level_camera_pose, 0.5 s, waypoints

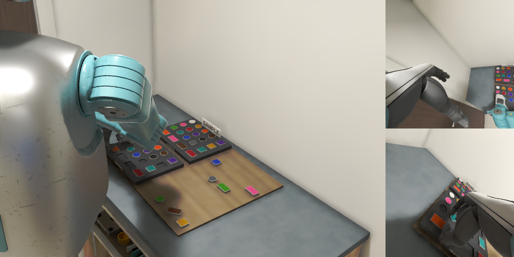R -220 794 1208, 3 100 2, 81 -3 59, 14, tips 17 26 107, 17 68 108, 7 43 68. L -316 231 1178, 0 100 0, -10 0 -99, 96, tips 15 12 123, 21 -106 124, 4 -106 125. Base. Camera 830, 1 51 86, 100 -3 0
R445698552503600502581497559014t500500500i500500500m500500500 L421558545500600500490500401096t500500500i500500500m500500500 B500500500

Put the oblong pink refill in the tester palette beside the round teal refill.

R488694533502600502581497559014i500501500m500501505
